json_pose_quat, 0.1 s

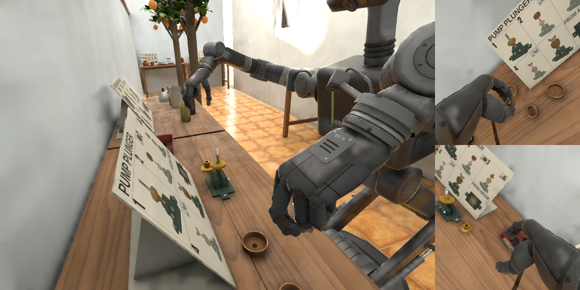R 454 -401 199, 0 10 -99, 96 26 2, 64, tips 15 7 124, 24 87 126, 6 86 125, -10 40 66, -21 39 60. L 500 251 187, 0 -1 -100, -98 17 0, 15, tips 16 -30 124, 24 -60 125, 7 -59 124, -10 -43 56, -22 -42 51. Base. Camera 678 429 416, -30 -86 -42, -93 35 -5
{"right": {"position": [0.454, -0.401, 0.199], "rotation": [0.033, -0.605, -0.794, -0.041], "gripper": 0.064, "thumb": [0.015, 0.007, 0.124], "index": [0.024, 0.087, 0.126], "middle": [0.006, 0.086, 0.125], "ring": [-0.010, 0.040, 0.066], "little": [-0.021, 0.039, 0.060]}, "left": {"position": [0.500, 0.251, 0.187], "rotation": [0.003, 0.643, -0.766, 0.002], "gripper": 0.015, "thumb": [0.016, -0.030, 0.124], "index": [0.024, -0.060, 0.125], "middle": [0.007, -0.059, 0.124], "ring": [-0.010, -0.043, 0.056], "little": [-0.022, -0.042, 0.051]}, "base": [0.000, 0.000, 0.000]}

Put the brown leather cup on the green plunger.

{"right": {"position": [0.452, -0.392, 0.189], "rotation": [0.053, -0.604, -0.793, -0.060], "gripper": 0.065, "thumb": [0.016, 0.007, 0.124], "middle": [0.006, 0.086, 0.126], "little": [-0.021, 0.039, 0.059]}, "left": {"position": [0.501, 0.251, 0.187], "rotation": [0.003, 0.643, -0.766, 0.003], "gripper": 0.000, "thumb": [0.017, -0.042, 0.121], "index": [0.022, -0.053, 0.123], "middle": [0.006, -0.055, 0.123], "ring": [-0.011, -0.043, 0.056]}}
